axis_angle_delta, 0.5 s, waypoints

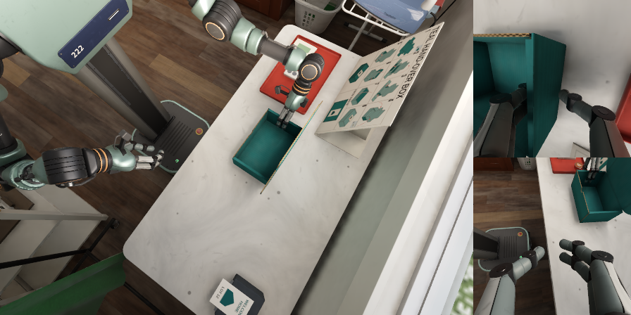R 366 -171 215, 17 56 -81, 98 -9 15, 22, tips 0 -21 146, 12 19 146, -12 19 146. L 627 210 42, 1 -45 -89, -1 89 -45, 22, tips 0 19 144, 12 -21 146, -12 -20 146. Base. Camera 709 -184 853, -19 21 -96, 83 56 -4

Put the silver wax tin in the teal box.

right position: 0.0 0.0 0.0; gripper: 2.3; thumb: 0.0 0.0 -0.1; index: 0.0 0.0 0.0; middle: 0.0 0.0 0.0
left position: 0.0 0.0 2.5; gripper: 3.1; thumb: 0.0 0.7 0.1; index: 0.0 -0.4 0.0; middle: 0.0 -0.4 0.0
base: 0.0 0.0 0.0
